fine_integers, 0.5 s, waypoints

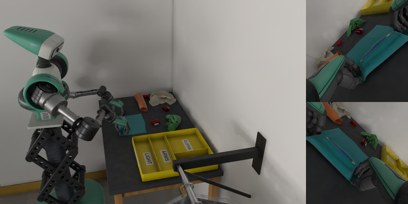R 410 -33 16, 2 2 -100, 98 18 2, 9, tips 16 36 124, 21 60 124, 4 60 125, -13 60 122, -28 62 109. L 411 180 17, 2 0 -100, -99 17 -2, 9, tips 15 -35 124, 21 -58 125, 4 -59 125, -13 -60 122, -27 -62 109. Base. Camera 329 -1633 1069, 16 87 -47, 98 -19 -3
41004,-3331,1636,20056,24166,404,924,1553,3553,12418,2080,5955,12447,409,5999,12505,-1282,6004,12186,-2752,6194,10948,41128,17969,1748,-20170,23859,-172,927,1483,-3469,12415,2069,-5846,12514,370,-5947,12543,-1280,-6013,12180,-2737,-6224,10910,0,0,0

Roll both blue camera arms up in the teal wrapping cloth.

41669,-3207,1455,20052,24172,399,7644,1523,-538,12074,2081,8868,12426,408,8328,12510,-1207,8272,12156,-2807,8585,10959,41852,17942,1555,-20169,23857,-157,6964,1512,15,12266,2078,-8586,12513,368,-8302,12497,-1231,-8401,12135,-2781,-8562,10921,7,-3,-1
